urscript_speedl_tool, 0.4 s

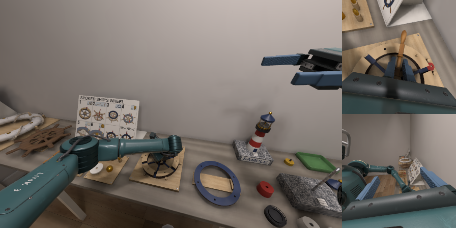R 238 40 260, -98 7 17, 16 -13 98, 110. L -86 501 422, -47 77 43, 67 0 74, 19. Base. Camera 525, 0 51 86, 100 0 0

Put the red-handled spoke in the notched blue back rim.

speedl(in_tool([0.000, 0.000, 0.000, 0.00, 0.00, 0.00]), a=5) # right
rq_move(0) # right
speedl(in_tool([0.019, 0.001, -0.023, 0.00, 0.00, 0.00]), a=5) # left
rq_move(195) # left
set_base([0.000, 0.000, 0.000])
